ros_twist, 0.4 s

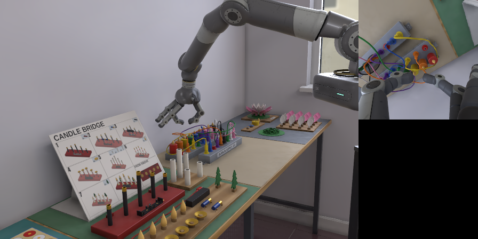R 502 -549 166, 6 -17 -98, 99 12 4, 19, tips 0 -22 158, 30 125 157, 0 20 160, -30 125 157. Base. Camera 801 1037 570, -16 -96 -23, -98 18 -4

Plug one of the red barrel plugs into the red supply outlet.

twist: {linear: {x: 0.002, y: 0.003, z: -0.146}, angular: {x: 0.00, y: 0.00, z: 0.00}}
gripper: {position: 0.019}
thumb: {thumb_x: 0.000, thumb_y: 0.000, thumb_z: 0.000}
index: {index_x: 0.000, index_y: 0.000, index_z: 0.000}
middle: {middle_x: 0.000, middle_y: 0.000, middle_z: 0.000}
ring: {ring_x: 0.000, ring_y: 0.000, ring_z: 0.000}
cmd_vel: {linear: {x: 0.000, y: 0.000}, angular: {z: 0.000}}
